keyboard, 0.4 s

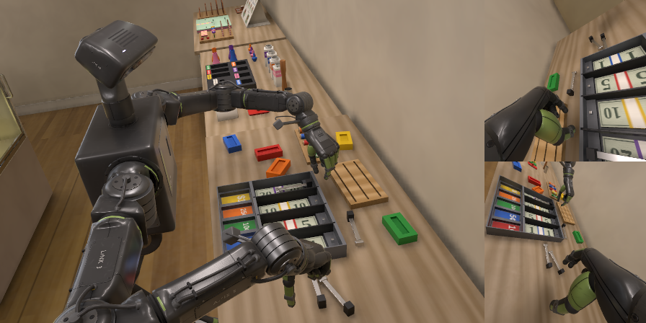R 37 664 576, 0 100 0, 53 0 85, 77, tips 15 1 124, 24 92 126, 6 93 125, -10 41 66, -22 39 59. L 152 742 1067, -1 100 -2, -56 1 83, 16, tips 15 -25 124, 15 -68 125, 6 -43 74, -10 -40 66, -21 -39 59. Base. Camera 847, -7 53 84, 99 12 0

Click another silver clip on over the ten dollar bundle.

R> x1 L> d19 f6 s32 q16
